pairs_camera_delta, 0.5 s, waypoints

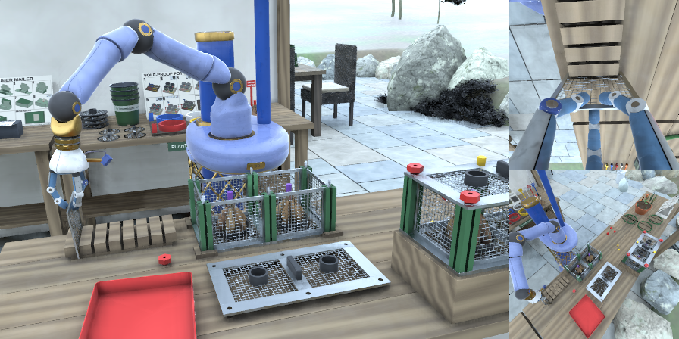R -470 86 1172, -6 95 32, -30 29 -91, 18, tips 0 -17 147, 15 9 146, -15 9 147. Base. Camera 584, -3 -94 -33

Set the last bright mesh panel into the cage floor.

position x=+0 y=+1 z=-1 grip=-15 thumb thumb_x=+0 thumb_y=+10 thumb_z=+0 index index_x=-6 index_y=-4 index_z=+0 middle middle_x=+6 middle_y=-4 middle_z=+0
